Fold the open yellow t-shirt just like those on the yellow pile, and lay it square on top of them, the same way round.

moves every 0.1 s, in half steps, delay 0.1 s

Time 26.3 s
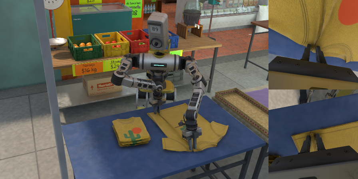C530 R542778652501600500589500546020e473704644 L590778557512596476589500545020e606704635

hold
hold
R500510502500500500494 L502510500500500500495
hold
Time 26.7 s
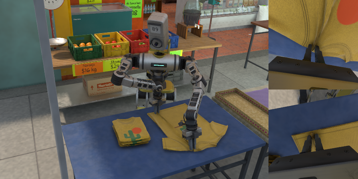C530 R542778652501600499589500546006e472704644 L590778557512596476589500545006e606704635

hold
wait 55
R500510502502500500506 L502510502502500500506
hold
R498510500
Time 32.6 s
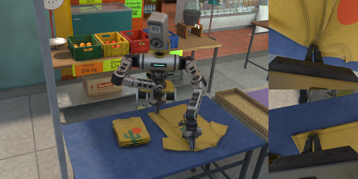C530 R542778652501600499589500546010e473704644 L590778557512596476589500545010e606704635

hold
R498510500502502502510 L500510500500500500509
R498508500
hold
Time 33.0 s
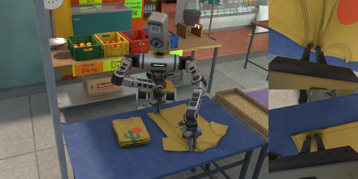C530 R542778652501600500589500545019e473704644 L590778557512596476589500546020e606704635

R498508500500500500500
R498508500500500500510 L502510500502500500510
hold
L500508502
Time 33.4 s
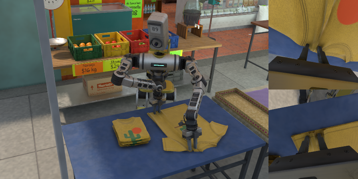C530 R542778653501600499589500545028e473704644 L590778557512596476589500546029e606704635

hold
R498508500500500500511 L500508500500500500510
R498506500
L502508502
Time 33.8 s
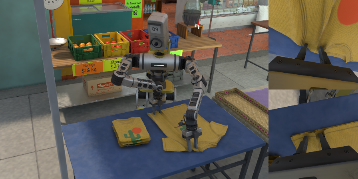C530 R542778653501600499589500545038e473704644 L590778557512596476589500546039e606704635

hold
R498506500502500500509 L502508502502500500509
hold
hold
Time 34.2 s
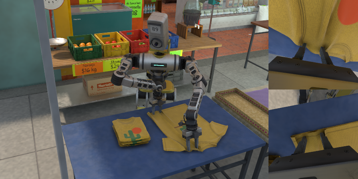C530 R542778653501600500589499545047e472704644 L590778557512596476589500546047e606704635

L500506500
R498506500500500502509 L500506500500500500509
hold
hold
hold
